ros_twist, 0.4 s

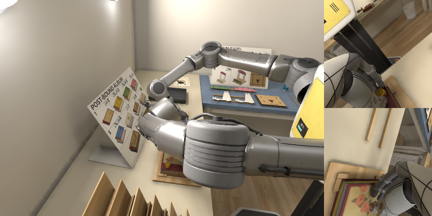R 538 -123 865, -28 72 -64, -69 -61 -39, 8, tips 17 38 135, 26 62 135, 7 63 135, -11 44 71. L 493 33 861, 1 1 -100, 100 -9 1, 16, tips 16 -34 134, 25 -67 135, 7 -66 136, -11 -44 71. Base. Camera 535 551 1411, 11 -85 -52, -99 -15 4

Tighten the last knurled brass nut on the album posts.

right_twist: {linear: {x: 0.000, y: 0.001, z: 0.000}, angular: {x: 0.00, y: 0.00, z: 0.00}}
right_gripper: {position: 0.013}
right_thumb: {thumb_x: 0.000, thumb_y: 0.000, thumb_z: 0.000}
right_index: {index_x: 0.000, index_y: 0.000, index_z: 0.000}
right_middle: {middle_x: 0.000, middle_y: 0.000, middle_z: 0.000}
right_ring: {ring_x: 0.000, ring_y: 0.000, ring_z: 0.000}
left_twist: {linear: {x: 0.000, y: 0.000, z: 0.000}, angular: {x: 0.00, y: 0.01, z: 0.48}}
left_gripper: {position: 0.012}
left_thumb: {thumb_x: -0.001, thumb_y: -0.001, thumb_z: 0.001}
left_index: {index_x: 0.000, index_y: 0.004, index_z: 0.000}
left_middle: {middle_x: 0.000, middle_y: 0.003, middle_z: -0.002}
left_ring: {ring_x: 0.000, ring_y: 0.000, ring_z: 0.000}
cmd_vel: {linear: {x: 0.000, y: 0.000}, angular: {z: 0.000}}
